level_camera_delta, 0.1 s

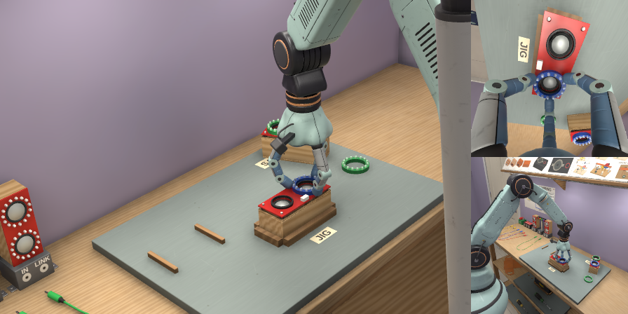R 74 676 1129, 0 100 1, -45 -1 89, 49, tips 0 -32 146, 28 16 145, -28 16 145. Base. Camera 1628, -4 48 88, 100 8 0

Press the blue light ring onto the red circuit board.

R500511500500500500485t500521493i475485488m525484488 B500500500
